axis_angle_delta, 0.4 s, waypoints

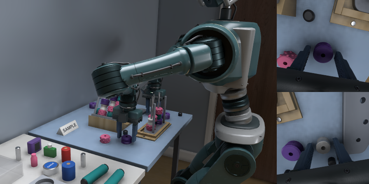R 344 -195 23, 0 0 -100, 100 -8 0, 45. L 342 144 25, 1 -1 -100, -100 9 -1, 56. Base. Camera -58 1092 510, 34 -90 -28, -93 -36 4

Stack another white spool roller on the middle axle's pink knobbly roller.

right position: 0.0 0.0 0.0; gripper: 1.6
left position: 0.0 0.0 0.0; rotation: -0.60 -0.80 -0.10 0.1; gripper: 2.8
base: 0.0 0.0 0.0
